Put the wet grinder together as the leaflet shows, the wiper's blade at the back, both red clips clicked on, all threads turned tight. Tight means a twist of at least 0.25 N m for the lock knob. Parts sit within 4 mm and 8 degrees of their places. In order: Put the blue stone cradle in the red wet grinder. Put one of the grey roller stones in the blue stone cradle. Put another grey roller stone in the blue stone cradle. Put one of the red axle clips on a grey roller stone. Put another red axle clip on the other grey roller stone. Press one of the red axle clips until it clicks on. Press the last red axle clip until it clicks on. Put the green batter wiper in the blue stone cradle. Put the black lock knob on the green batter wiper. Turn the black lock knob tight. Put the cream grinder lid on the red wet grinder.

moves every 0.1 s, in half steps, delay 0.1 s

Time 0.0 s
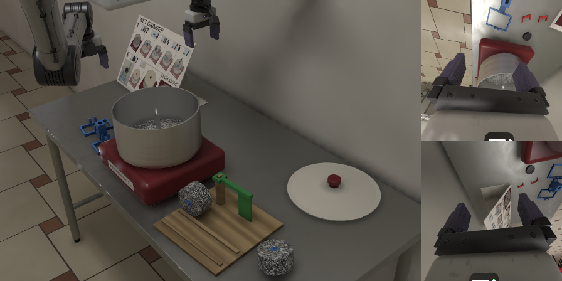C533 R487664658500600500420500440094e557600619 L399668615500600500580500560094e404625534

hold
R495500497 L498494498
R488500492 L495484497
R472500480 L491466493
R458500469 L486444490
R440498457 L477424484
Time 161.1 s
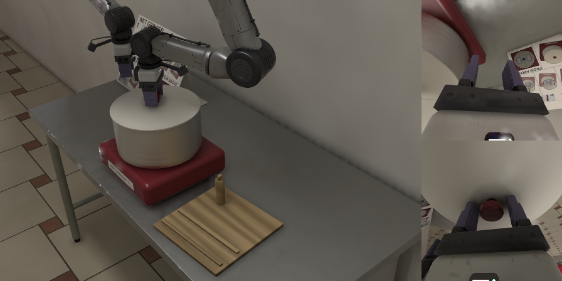C533 R452680587501600500488500401060e521633544 L424681639500600500496500600048e372596689

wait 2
R500490500
R500480500
R500460502
R506448499
R528448487
R554462473
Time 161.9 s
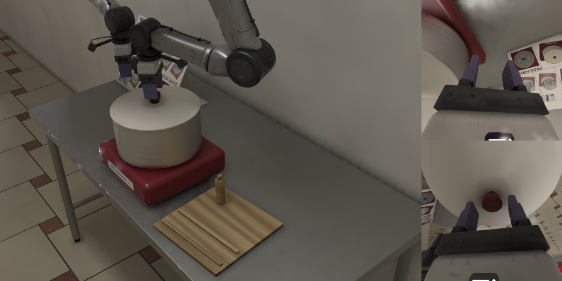C533 R452672587501600500488500401060e521633545 L424681639500600500496500600048e372596689

R579480462e579452466
R586494459
R579498462
R564500469
R541500481
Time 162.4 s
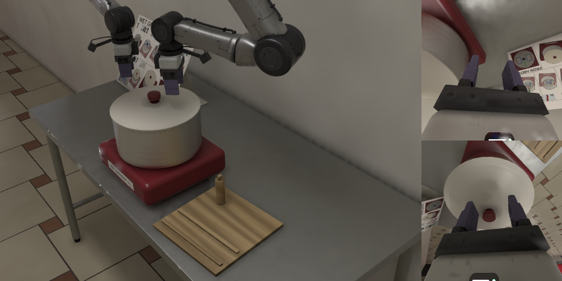C533 R470667579501600500488500401060e540620536 L424681639500600500496500600048e372596689

R527500489
R511500494
hold
hold
hold
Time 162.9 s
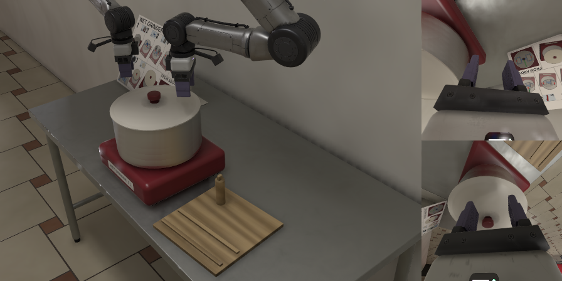C533 R477667575501600500488500401060e546614533 L424681639500600500496500600048e372596689

hold
hold
hold
hold
hold
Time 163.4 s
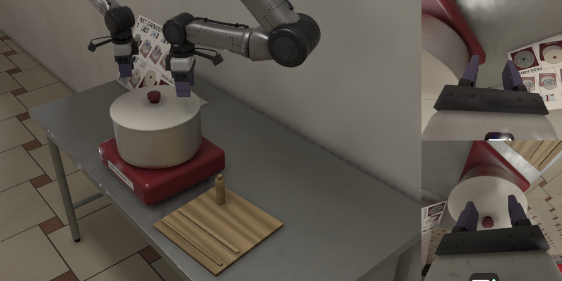C533 R477667575501600500488500401060e546614533 L424681639500600500496500600048e372596689

hold
hold
hold
hold
hold
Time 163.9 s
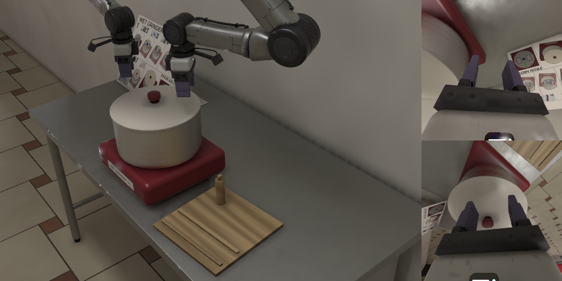C533 R477667576501600500488500401060e546614533 L424681639500600500496500600048e372596689

done
